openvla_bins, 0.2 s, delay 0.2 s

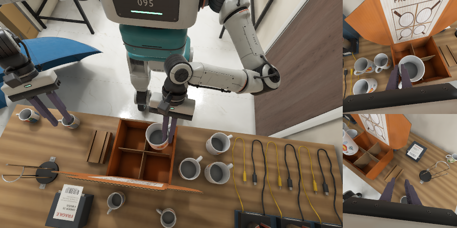R -383 20 584, 16 74 65, -94 32 -14, 35. L -13 84 586, -11 76 64, -98 -20 7, 9. Base. Camera 1559, 2 -35 -94

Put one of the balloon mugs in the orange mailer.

128 128 128 128 128 128 69 128 128 128 128 128 128 0 128 128 128
